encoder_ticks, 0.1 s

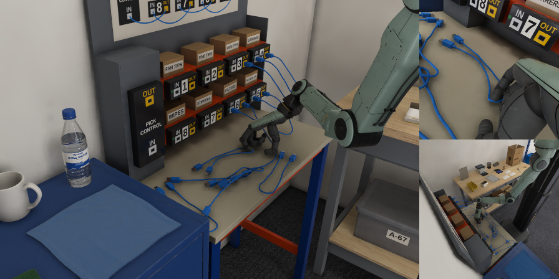R joints 33 17 73 41 -87 -58, 557 -129 2, -15 27 -95, 86 50 0, 21, tips 22 28 129, 22 85 130, 8 53 89, -14 49 79. Torso joints 735. Base. Camera -176 830 714, 63 -61 -48, -69 -72 2
2422,2240,2880,2511,1057,1388,21,22,28,129,22,85,130,8,53,89,-14,49,79,735,0,0,2048

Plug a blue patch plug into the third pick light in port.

2423,2238,2908,2511,1037,1405,22,22,28,129,22,84,130,8,52,89,-14,48,79,735,0,0,2048
